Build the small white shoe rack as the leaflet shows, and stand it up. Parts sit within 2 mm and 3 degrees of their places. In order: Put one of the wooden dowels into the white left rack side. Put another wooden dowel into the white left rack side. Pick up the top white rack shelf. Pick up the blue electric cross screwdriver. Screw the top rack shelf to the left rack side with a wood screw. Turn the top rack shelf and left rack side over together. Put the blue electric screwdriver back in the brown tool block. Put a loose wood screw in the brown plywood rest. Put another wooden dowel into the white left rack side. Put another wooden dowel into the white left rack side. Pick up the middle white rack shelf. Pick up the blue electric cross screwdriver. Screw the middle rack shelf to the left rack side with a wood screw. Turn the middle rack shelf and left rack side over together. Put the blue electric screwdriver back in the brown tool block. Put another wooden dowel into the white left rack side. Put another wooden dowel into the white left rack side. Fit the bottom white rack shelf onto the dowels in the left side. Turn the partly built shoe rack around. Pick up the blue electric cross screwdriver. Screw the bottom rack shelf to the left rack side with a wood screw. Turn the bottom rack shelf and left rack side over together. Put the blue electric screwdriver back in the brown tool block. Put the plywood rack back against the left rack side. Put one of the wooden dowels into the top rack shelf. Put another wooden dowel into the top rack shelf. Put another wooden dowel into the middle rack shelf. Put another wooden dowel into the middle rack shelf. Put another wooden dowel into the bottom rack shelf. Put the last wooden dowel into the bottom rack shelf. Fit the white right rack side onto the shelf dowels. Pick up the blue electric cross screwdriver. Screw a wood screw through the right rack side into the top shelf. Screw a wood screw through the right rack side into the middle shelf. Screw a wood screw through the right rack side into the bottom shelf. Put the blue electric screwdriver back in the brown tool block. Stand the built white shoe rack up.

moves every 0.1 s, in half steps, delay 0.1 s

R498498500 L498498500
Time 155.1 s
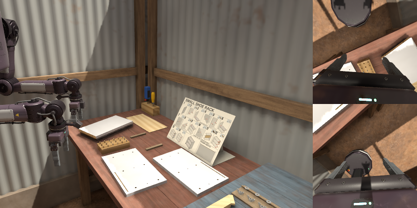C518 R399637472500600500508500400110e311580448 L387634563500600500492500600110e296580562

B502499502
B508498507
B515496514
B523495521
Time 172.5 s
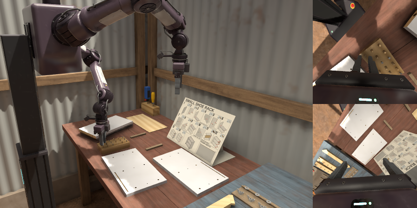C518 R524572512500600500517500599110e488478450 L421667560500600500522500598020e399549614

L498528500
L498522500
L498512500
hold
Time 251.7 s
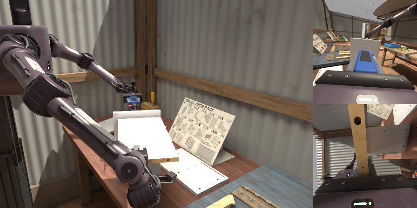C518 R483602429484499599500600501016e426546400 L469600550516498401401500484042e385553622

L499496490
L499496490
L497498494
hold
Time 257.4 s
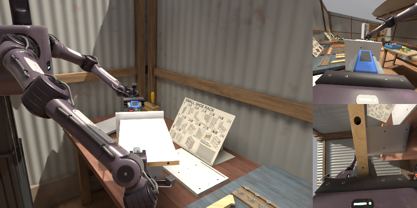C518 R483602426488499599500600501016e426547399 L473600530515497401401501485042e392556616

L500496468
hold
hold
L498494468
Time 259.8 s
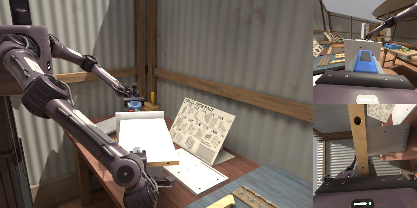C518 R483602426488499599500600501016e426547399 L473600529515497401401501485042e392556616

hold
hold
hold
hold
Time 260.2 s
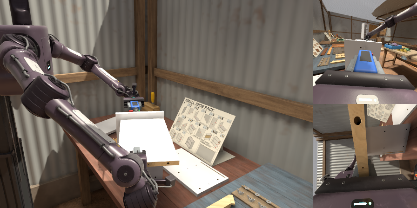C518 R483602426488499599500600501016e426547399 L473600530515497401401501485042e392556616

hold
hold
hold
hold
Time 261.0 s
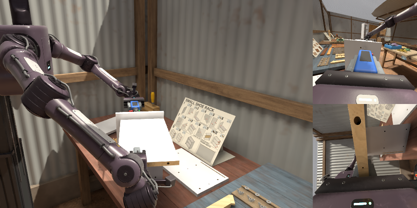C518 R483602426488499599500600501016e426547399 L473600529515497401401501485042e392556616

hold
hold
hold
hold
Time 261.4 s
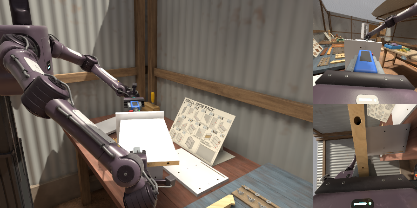C518 R483602426488499599500600501016e426547399 L473600530515497401401501485042e392556616

hold
hold
hold
hold
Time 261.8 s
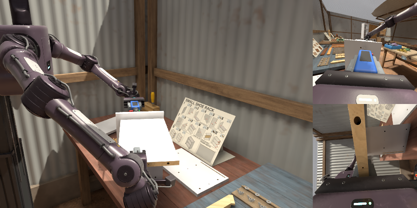C518 R483602426488499599500600501016e426547399 L473600530515497401401501485042e392556616

hold
hold
hold
hold
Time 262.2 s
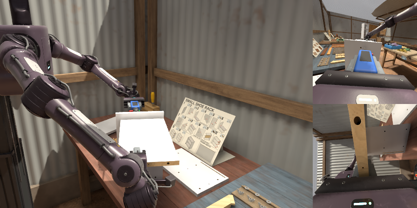C518 R483602426488499599500600501016e426547399 L473600530515497401401501485042e392556616

L498494470
hold
hold
hold
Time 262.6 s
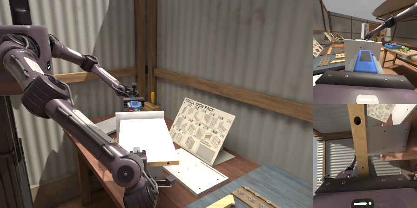C518 R483602426488499599500600501016e426547399 L473600530515497401401501485042e392556616

hold
hold
hold
hold
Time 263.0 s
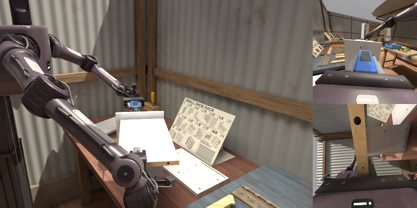C518 R483602426488499599500600501016e426547399 L473600530515497401401501485042e392556616

hold
hold
hold
hold
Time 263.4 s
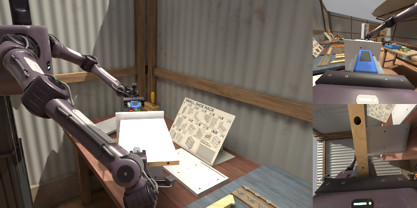C518 R483602426488499599500600501016e426547399 L473600530515497401401501485042e392556616

hold
hold
hold
hold
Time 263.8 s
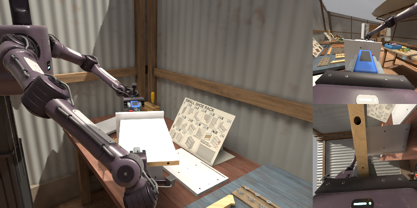C518 R483602426488499599500600501016e426547399 L473600530515497401401501485042e392556616

hold
hold
hold
hold
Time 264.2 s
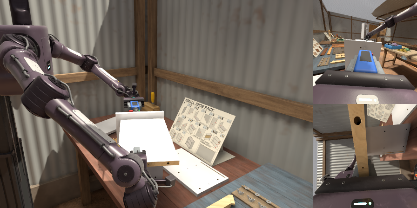C518 R483602426488499599500600501016e426547399 L473600530515497401401501485042e392556616

hold
hold
hold
hold
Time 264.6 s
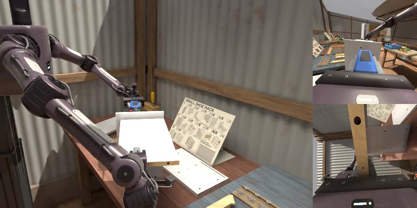C518 R483602426488499599500600501016e426547399 L473600530515497401401501485042e392556616

hold
hold
hold
L500496472
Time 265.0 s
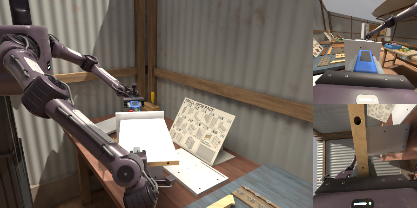C518 R483602426488499599500600501016e426547399 L473600530515497401401501485042e392556616

hold
hold
L498494470
hold
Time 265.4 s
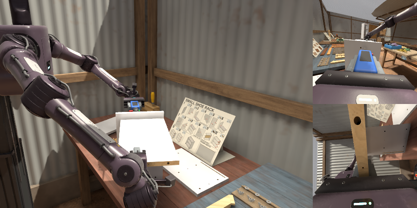C518 R483602426488499599500600501016e426547399 L473600530515497401401501485042e392556616

hold
hold
hold
hold
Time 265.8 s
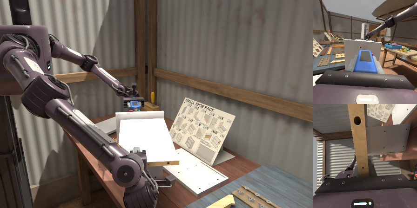C518 R483602426488499599500600501016e426547399 L472600530515497401401501485042e392556616

L500496470
hold
hold
hold
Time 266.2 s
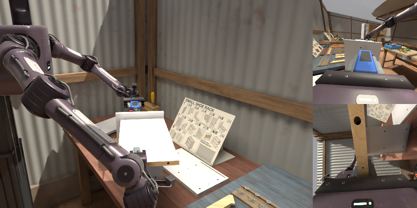C518 R483602426488499599500600501016e426547399 L473600530515497401401501485042e392556616

hold
hold
hold
hold
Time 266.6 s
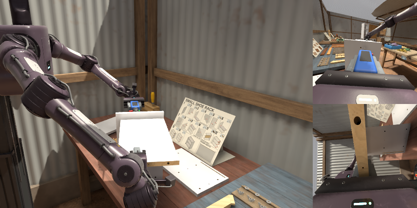C518 R483602426488499599500600501016e426547399 L473600530515497401401501485042e392556616

hold
hold
hold
hold
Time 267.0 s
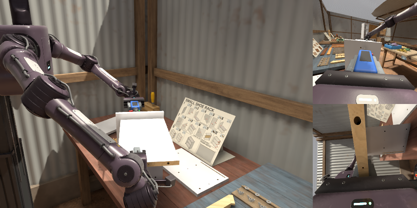C518 R483602426488499599500600501016e426547399 L473600530515497401401501485042e392556616

hold
L500494468
hold
L500494470
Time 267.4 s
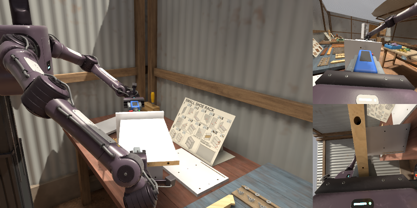C518 R483602426488499599500600501016e426547399 L473600530515497401401501485042e392556616

hold
hold
hold
hold
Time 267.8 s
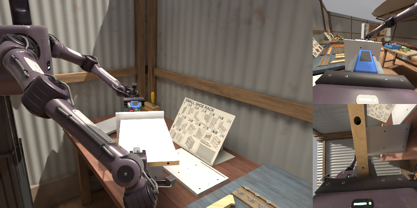C518 R483602426488499599500600501016e426547399 L473600530515497401401501485042e392556616

hold
L496494482
L495496495
L493496505
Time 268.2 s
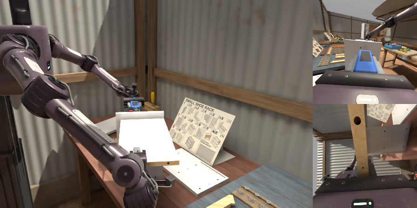C518 R483602426488499599500600501016e426546399 L472600530516497401401501484042e391556617

L492498513
L493498521
L494496529
L491496540
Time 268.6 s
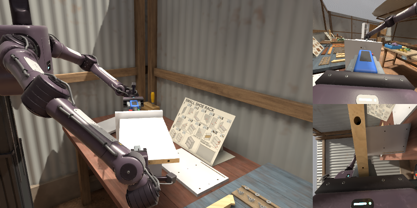C518 R483602429485498599500600502016e426546399 L472600534516498401401500484042e390555618

L488498544
L489498540
L490498532
L494496517
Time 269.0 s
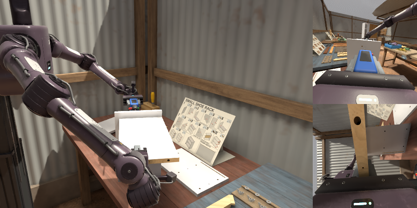C518 R483602429485499599500600501016e426546399 L470600542516498401401501484042e387554621

hold
hold
hold
L489504506506500511500
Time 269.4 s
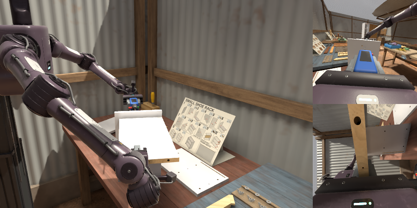C518 R483602429485498599500600502016e426546399 L470600543516498401401500484042e387554621

L480510513516500526500
L472514518521498537500
L469516521526494545500
L465520523529490550500
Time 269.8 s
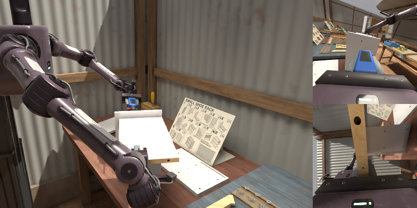C518 R483602429485498599500600502016e426546399 L466603546516514402404481481042e384545626

L461522526531488552500
L459522526532484554500
L461520528532480554500
L462522530533476552500
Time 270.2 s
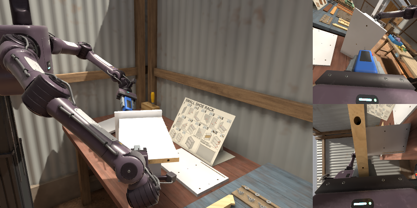C518 R483602429485499599500600501016e426546399 L458608551515543411421451463042e379535630

L462522530533474548500
L462520530533470546500
L462520530534466544500
L462518530534462542500
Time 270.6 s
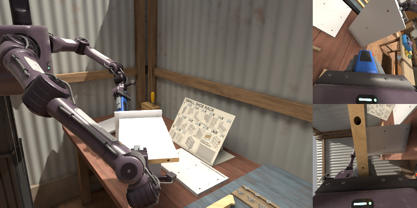C518 R483602429485499599500600501016e426546399 L451614557512569429453441434042e377530632

L462518530533460538500
L462518532535458536500
L460516532537456531500
L462516532536454527500
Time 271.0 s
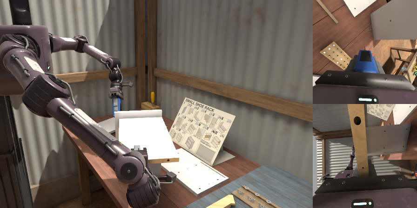C518 R483602429485499599500600501016e426546400 L444618563509586450489451413042e377528632

L462516530536454525500e533490487
L466514529533456520500e538490485
L469512526530460514500
L471508522526466511500
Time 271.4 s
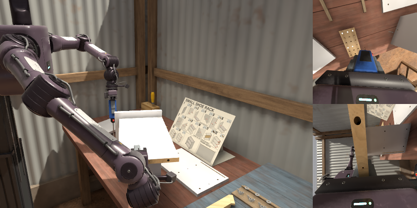C518 R483602429485498599500600502016e426546400 L435622570504598481531480407042e382526630

L474506518523472507500
L480506515519476505500
L486506512513482504500
L491512507508490501500
